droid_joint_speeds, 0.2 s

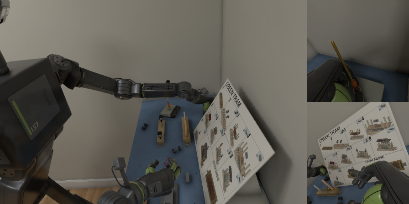R joints 39 46 -67 109 -141 11 -88, 462 -8 130, -5 94 -35, 100 5 0, 30, tips 15 24 124, 24 69 125, 6 69 126, -10 40 66, -21 39 59. L joints 42 34 -31 59 21 -50 69, 667 408 21, 32 -23 -92, -66 -75 -4, 4, tips 18 -33 106, 18 -60 109, 7 -45 63, -10 -43 56, -22 -41 51. Torso joints 461. Base. Camera 571 -480 635, -20 85 -49, 98 14 -14

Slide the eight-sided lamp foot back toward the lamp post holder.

[0.00, 0.00, 0.00, 0.00, 0.00, 0.00, 0.00, 0.68, 0.000, 0.000, 0.000, 0.000, 0.000, 0.000, 0.000, 0.000, 0.000, 0.000, 0.000, 0.000, 0.000, 0.000, 0.000, 0.01, 0.00, 0.00, -0.01, 0.01, 0.00, -0.01, 1.00, -0.002, 0.009, 0.008, -0.004, -0.028, 0.014, 0.000, 0.000, 0.000, 0.000, 0.000, 0.000, 0.000, 0.000, 0.000, 0.000, 0.000, 0.000, 0.00]
